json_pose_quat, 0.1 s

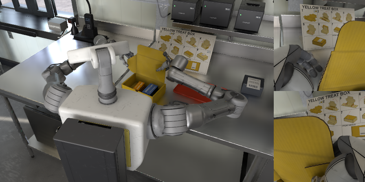R 683 -72 168, 10 72 -69, 97 -23 -10, 5, tips 17 41 132, 24 62 134, 6 62 134, -11 63 130. L 714 123 171, -21 -62 -76, -97 24 7, 59, tips 13 -14 134, 25 -91 135, 6 -87 135, -11 -87 131. Base. Camera -537 -279 973, 75 22 -62, 27 -96 -1
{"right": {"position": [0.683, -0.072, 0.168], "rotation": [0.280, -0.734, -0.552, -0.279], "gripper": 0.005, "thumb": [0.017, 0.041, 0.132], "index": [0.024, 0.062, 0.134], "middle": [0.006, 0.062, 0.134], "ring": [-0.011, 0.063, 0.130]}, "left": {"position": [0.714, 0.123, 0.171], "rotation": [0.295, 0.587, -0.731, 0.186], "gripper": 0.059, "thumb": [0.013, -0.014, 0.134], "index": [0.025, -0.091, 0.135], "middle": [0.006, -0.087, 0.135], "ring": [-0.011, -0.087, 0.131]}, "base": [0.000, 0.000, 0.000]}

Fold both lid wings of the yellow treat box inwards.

{"right": {"position": [0.683, -0.074, 0.166], "rotation": [0.280, -0.735, -0.552, -0.277], "gripper": 0.000, "thumb": [0.008, 0.062, 0.123], "index": [0.023, 0.049, 0.129], "middle": [0.006, 0.050, 0.128], "ring": [-0.011, 0.062, 0.130]}, "left": {"position": [0.727, 0.142, 0.172], "rotation": [0.287, 0.561, -0.758, 0.167], "gripper": 0.057, "index": [0.025, -0.088, 0.135]}}
